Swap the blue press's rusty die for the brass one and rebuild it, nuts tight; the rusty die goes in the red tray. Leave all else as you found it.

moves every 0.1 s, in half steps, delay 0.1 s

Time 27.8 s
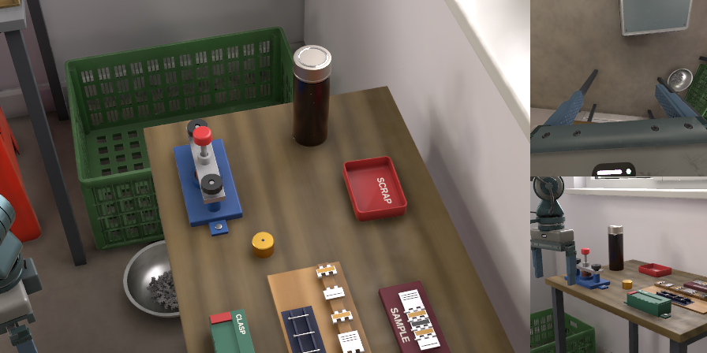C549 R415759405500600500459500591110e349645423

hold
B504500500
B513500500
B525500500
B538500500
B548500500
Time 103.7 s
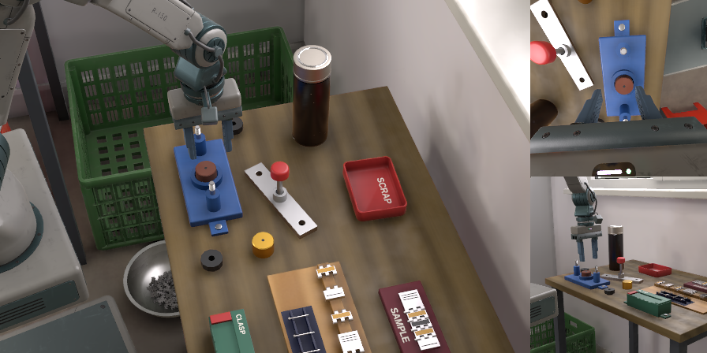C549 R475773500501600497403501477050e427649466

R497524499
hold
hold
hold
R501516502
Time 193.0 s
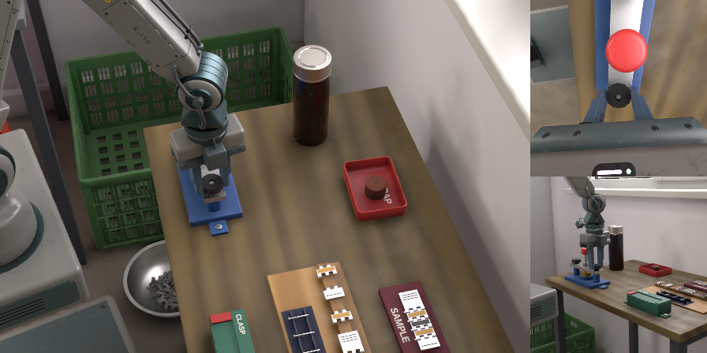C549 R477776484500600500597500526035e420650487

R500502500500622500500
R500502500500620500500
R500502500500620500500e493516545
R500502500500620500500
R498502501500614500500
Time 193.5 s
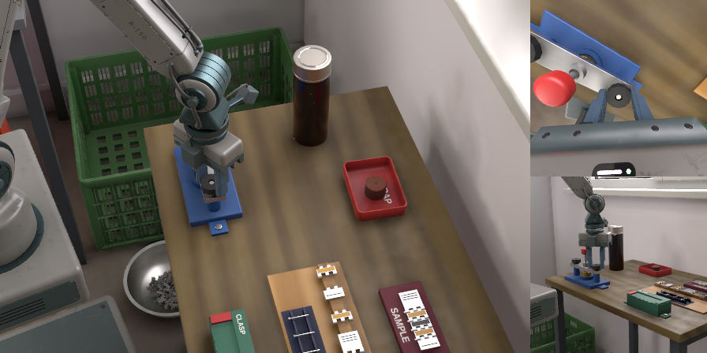C549 R477776484500600500565500424035e419653497

R498502501500576500500
R498502501500532500500
hold
R498502501501506502500
hold
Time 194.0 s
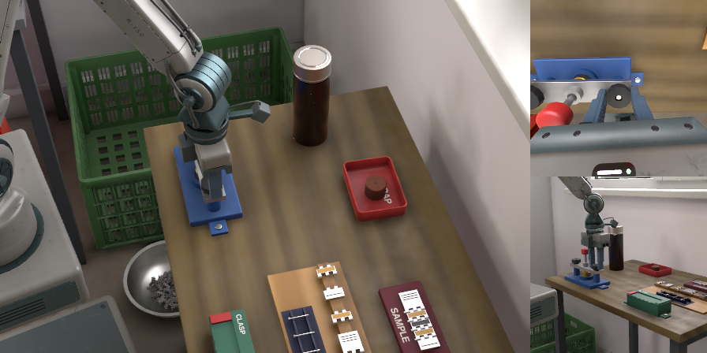C549 R477776484501600500528499404035e417655503

hold
R498502501502504499510
R498502501502504499509
hold
R499486498
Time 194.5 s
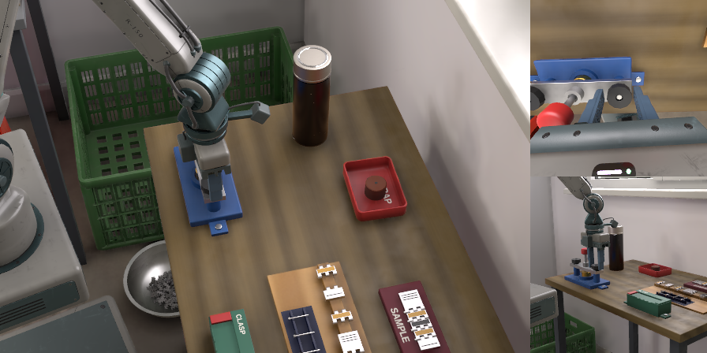C549 R477777484501600500526500403044e417655503

R499468498
R500444500
R500424500
R500412500
R497412499e449478467
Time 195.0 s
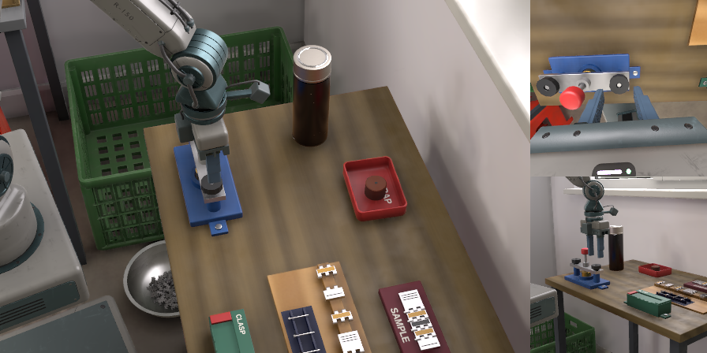C549 R477763484501600500526500403044e410651498

R500430500499500503500e462484476
R500452500e476494491
R502476499e487500501
R500492500e495500504
hold
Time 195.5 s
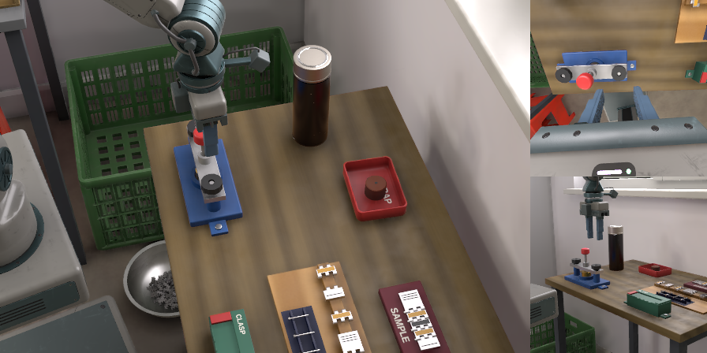C549 R477749484500600500526500403044e401647493

hold
hold
hold
hold
hold
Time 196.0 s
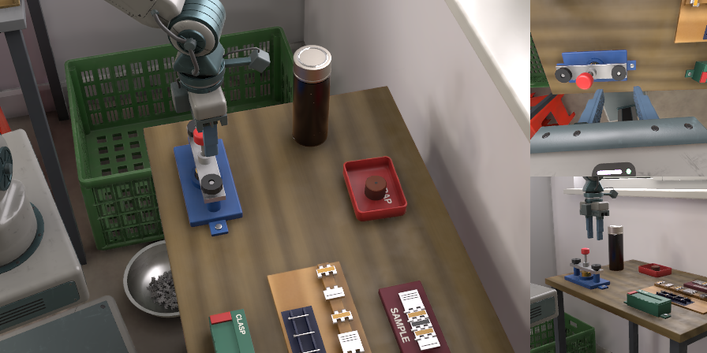C549 R477749484500600500526500403044e401647493

hold
hold
hold
hold
hold
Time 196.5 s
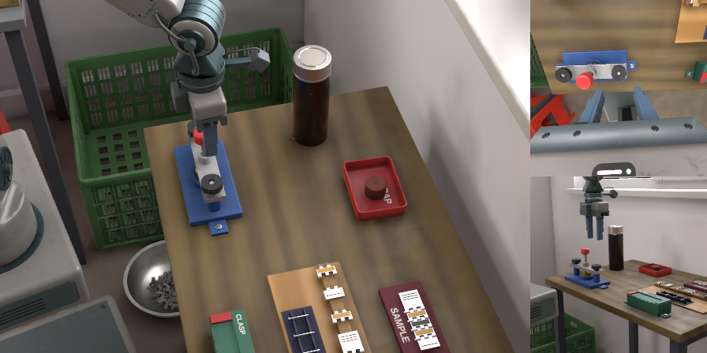C549 R477749484500600500526500403044e401647493

done
